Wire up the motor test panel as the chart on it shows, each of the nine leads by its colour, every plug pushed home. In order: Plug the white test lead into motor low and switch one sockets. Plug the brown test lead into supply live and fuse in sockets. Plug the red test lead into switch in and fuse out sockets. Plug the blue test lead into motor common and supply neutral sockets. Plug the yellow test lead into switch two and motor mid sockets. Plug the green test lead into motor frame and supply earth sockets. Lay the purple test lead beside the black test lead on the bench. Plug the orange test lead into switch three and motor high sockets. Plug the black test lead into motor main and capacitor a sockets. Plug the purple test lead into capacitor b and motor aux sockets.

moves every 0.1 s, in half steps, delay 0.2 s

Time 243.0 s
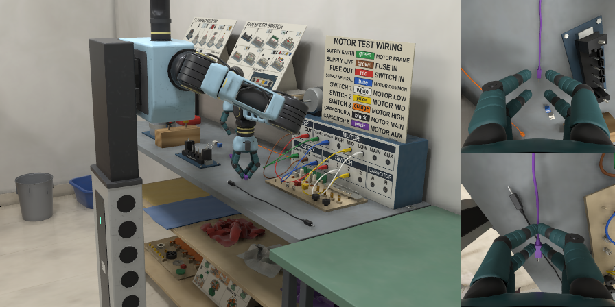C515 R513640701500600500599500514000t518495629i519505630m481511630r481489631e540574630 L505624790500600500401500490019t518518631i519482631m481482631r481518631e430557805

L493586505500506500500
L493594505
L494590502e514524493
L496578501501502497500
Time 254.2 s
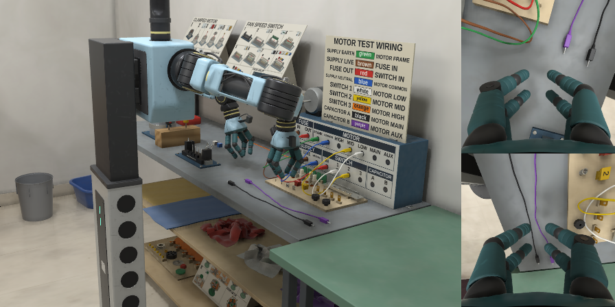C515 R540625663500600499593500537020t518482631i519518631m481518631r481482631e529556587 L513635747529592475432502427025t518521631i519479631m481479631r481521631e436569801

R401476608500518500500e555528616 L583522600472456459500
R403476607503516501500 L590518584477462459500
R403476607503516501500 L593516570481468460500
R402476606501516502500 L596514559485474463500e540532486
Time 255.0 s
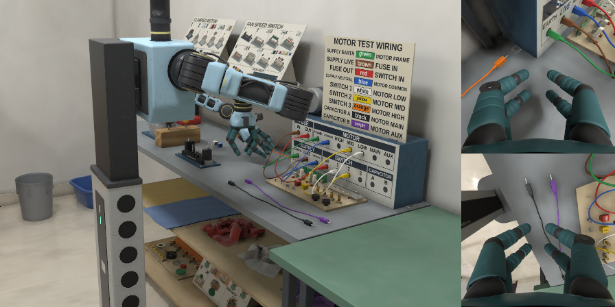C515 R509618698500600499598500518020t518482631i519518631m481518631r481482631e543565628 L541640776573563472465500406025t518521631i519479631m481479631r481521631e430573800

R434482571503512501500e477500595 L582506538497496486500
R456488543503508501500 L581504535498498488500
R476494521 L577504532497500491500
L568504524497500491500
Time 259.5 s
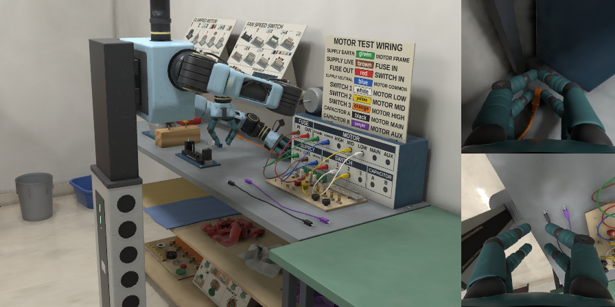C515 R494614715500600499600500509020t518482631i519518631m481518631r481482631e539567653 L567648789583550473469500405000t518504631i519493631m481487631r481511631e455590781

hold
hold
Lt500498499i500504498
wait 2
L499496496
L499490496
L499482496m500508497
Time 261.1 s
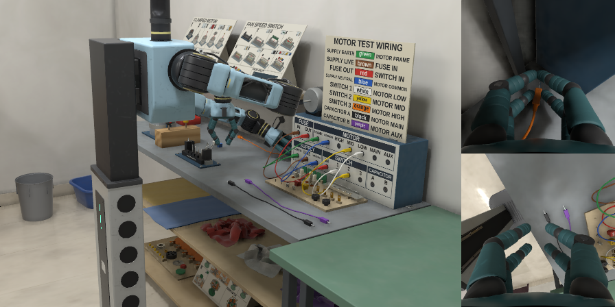C515 R494614715500600499600500509020t518482631i519518631m481518631r481482631e539567653 L567644789582550473469500405000t518504631i519491630m481487632r481512632e454588783

L496498499
hold
hold
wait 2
R524498502 L485496488501504502500
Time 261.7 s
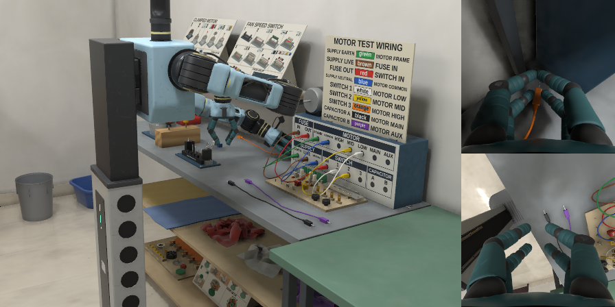C515 R494614715500600499600500509020t518482631i519518631m481518631r481482631e539567653 L567644789582550473469500405000t518504631i519491630m481487632r481512632e453588783

R551498507 L468492477501510502500
R588498515 L447488464501516504500e451488535
R607498519 L431486455503520508500
R605498520 L417486447506522511500
R586498516 L411488443507524512500
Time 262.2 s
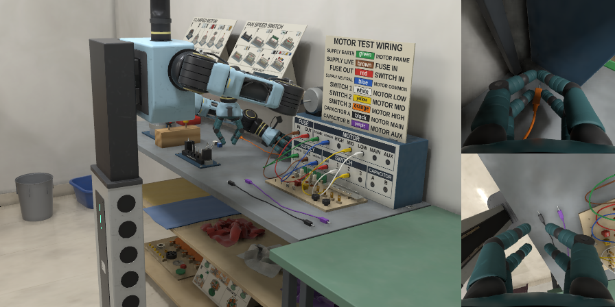C515 R501614716499600499600501509020t518482631i519518631m481518631r481482631e540566651 L563644787581551470465500406000t518504631i519491630m481487632r481512632e449588786

R554498508 L408490440507526514500
R529498502 L408490440508530516500
L411490436511536519500
L415490435514544521500
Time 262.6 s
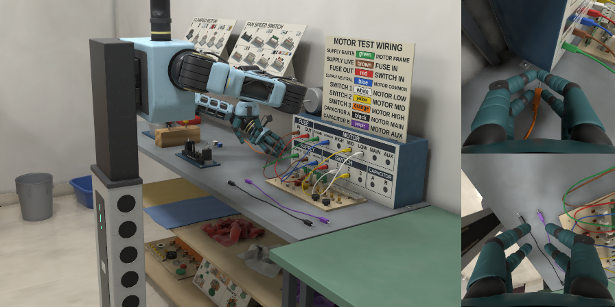C515 R516614719499600499600501509020t518482631i519518631m481518631r481482631e541564647 L549642778573557463454501411000t518504631i519491630m481487632r481512632e437583794

R499500498502500499500 L418492432516552520500
L420494431515558518500
L423496428514562516500e505482509
L426498425513564512500
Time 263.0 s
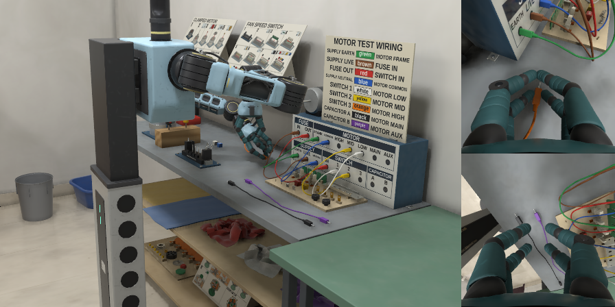C515 R518614719500600500600500509020t518482631i519518631m481518631r481482631e541564647 L535641768558567453436501423000t518504631i519491630m481487632r481512632e431578798

L429500421514566510500
L432502418513568508500
L438506418511566507500
L445510424506562506500
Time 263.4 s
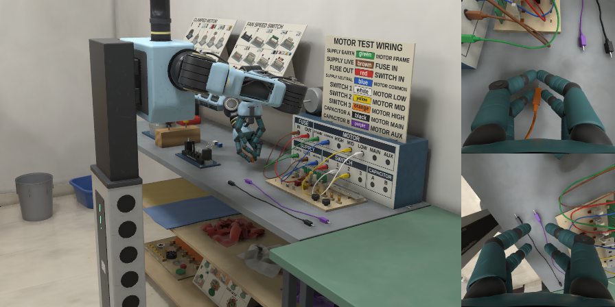C515 R518614720500600500600500509020t518482631i519518631m481518631r481482631e542564647 L522641756534575443414501450000t518504631i519491630m481487632r481512632e432575799

L455518440504550505500
L467524457501536502500
L480526473501520502500
L491526486
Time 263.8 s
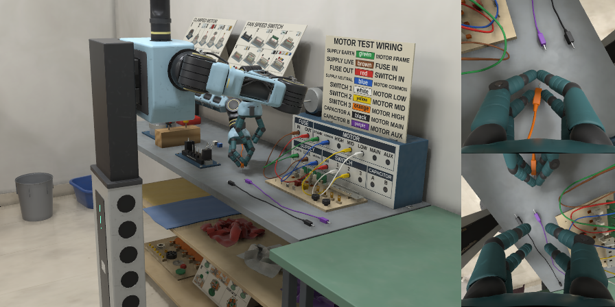C515 R518614719500600500600500509020t518482631i519518631m481518631r481482631e542564647 L512643744511579439402500482000t518504631i519491630m481487632r481512632e436577798

hold
hold
L499502498
hold
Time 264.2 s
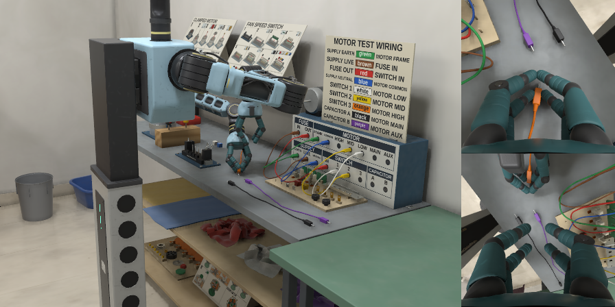C515 R518614719500600500600500509020t518482631i519518631m481518631r481482631e542564647 L510647740505579438400499491000t518504631i519491630m481487632r481512632e438579796

Lt500499499
hold
hold
hold
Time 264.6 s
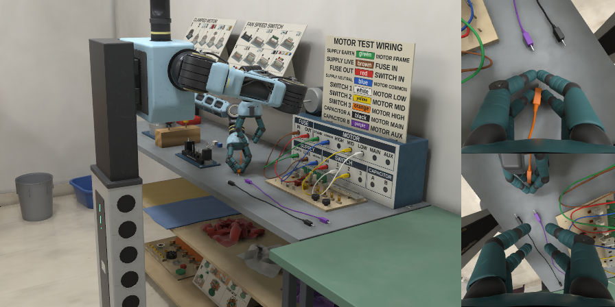C515 R518614719500600500600500509020t518482631i519518631m481518631r481482631e541564647 L510648740505579439400499491000t518504631i519491630m481488631r481512632e438579796

L501500497
hold
Lt500498499
L499500498
hold
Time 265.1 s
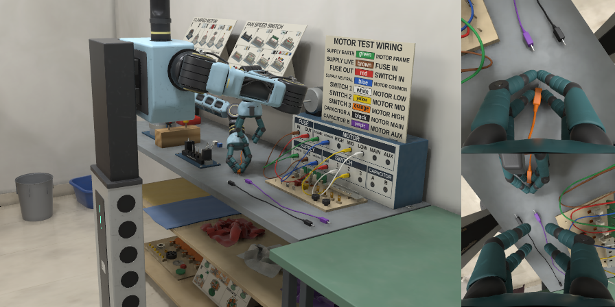C515 R518614719500600500600500509020t518482631i519518631m481518631r481482631e542564647 L510648740505579439400499491000t518505630i519491630m481488631r481512632e438579796

hold
Lt500500499i500502499m500506498r500494498
Lt500506500i500497500m500501499r500499498
Lt500512501i500491501m500496500r500504499
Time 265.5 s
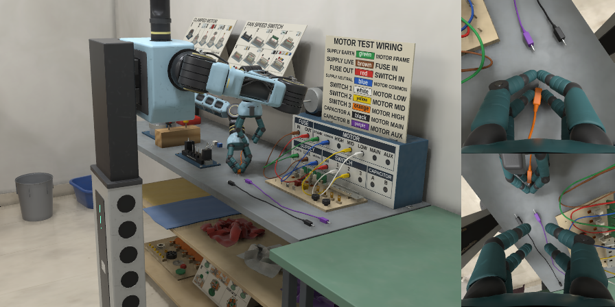C515 R518614719500600500600500509020t518482631i519518631m481518631r481482631e541564647 L510648740505579439400499491000t518505630i519491630m481488631r481512632e438579796

Lt500513501i500490501m500495500r500505499
Lm500495500r500505500
Lt500504500
Lt500501500
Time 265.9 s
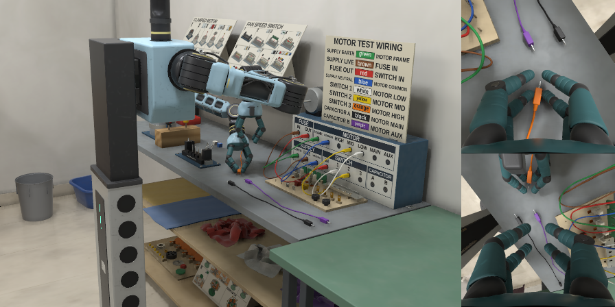C515 R518614719500600500600500509020t518482631i519518631m481518631r481482631e542564647 L510648740505579439400499491014t518515631i519485631m481485631r481515631e438579796

Lt500499500i500501500
Li500501500
hold
L497492499
L497478503502502499500
L492462520508504497500
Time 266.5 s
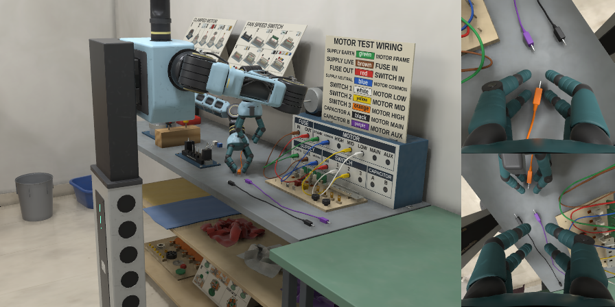C515 R518614719500600500600500509020t518482631i519518631m481518631r481482631e542564647 L510648740505579439400499491019t518518631i519482631m481482631r481518631e438579796

R498500501 L486448543518508496500
R493504515 L475442577530512495500e472446529
R487512541 L464440611541516496500e463434533
R477524577 L455442635550520497500
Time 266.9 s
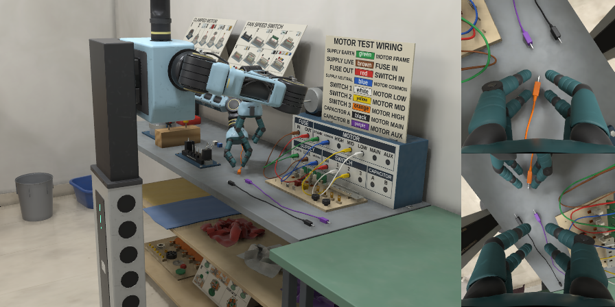C515 R518614720500600500600500509020t518482631i519518631m481518631r481482631e541564647 L509642745505582443400502493019t518518631i519482631m481482631r481518631e436576798

R466536612 L452444649554522497500
R461542627 L451446652557524499500
R461540622e433502614 L450446650558524500500
R468532594 L453450636554522502500
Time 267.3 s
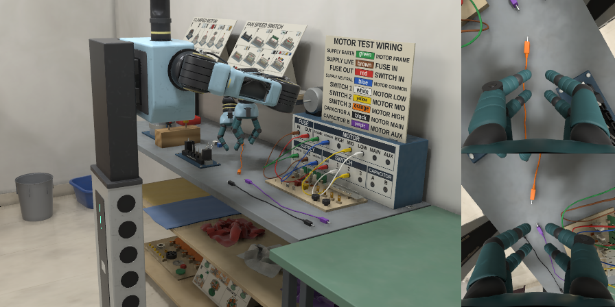C515 R514619733499600499600501509020t518482631i519518631m481518631r481482631e538565657 L502633767503594467400505505019t518518631i519482631m481482631r481518631e429565803

R479520561 L462458614546520503500
R489510529 L474470580533514503500
L484482544
hold
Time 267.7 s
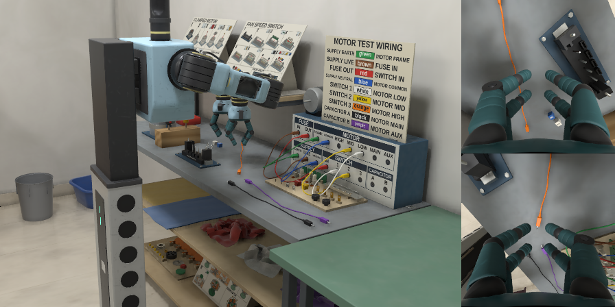C515 R509624748499600499600501509020t518482631i519518631m481518631r481482631e528566673 L495625790501600494402502518019t518518631i519482631m481482631r481518631e420558805

hold
R499498498
hold
R499502498502502499500
R501518497502508499500
